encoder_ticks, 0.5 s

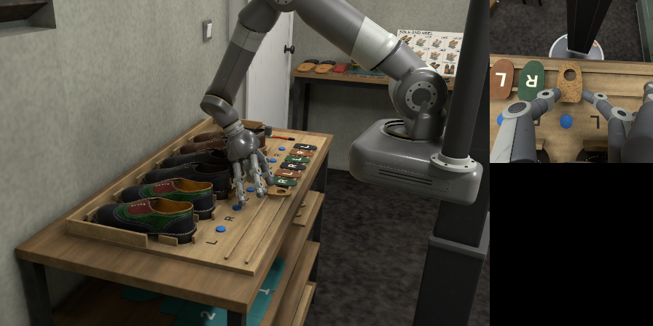R joints -20 49 -17 105 -9 72 -125, 438 29 50, -54 -11 -84, -20 98 0, 37, tips 0 -31 176, 30 124 157, 0 29 178, -30 125 157. Torso joints 852. Base. Camera -135 1151 641, 46 -80 -39, -86 -50 2
1818,2604,1853,3242,1941,2871,630,37,0,-31,176,30,124,157,0,29,178,-30,125,157,852,0,0,2048

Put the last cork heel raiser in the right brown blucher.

1819,2603,1853,3243,1942,2868,630,25,0,-24,176,30,124,157,0,23,178,-30,125,157,852,0,0,2048
